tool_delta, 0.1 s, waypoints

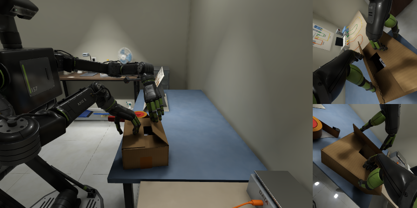R -129 379 636, 2 100 0, 97 -2 24, 42, tips 15 19 124, 20 76 125, 4 75 126, -12 75 121, -27 77 109. L -16 330 703, 22 98 2, -9 0 100, 96, tips 15 12 123, 17 -106 124, 4 -107 126, -13 -107 122, -28 -104 102. Base. Camera 498, 0 37 93, 100 0 0

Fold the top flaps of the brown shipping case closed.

R499497508502500500503t500500500i500503501m500503501r500500500l500500500 L519495509500511502499t500501500i504500500m500500500r500500500l500499500 B500500500
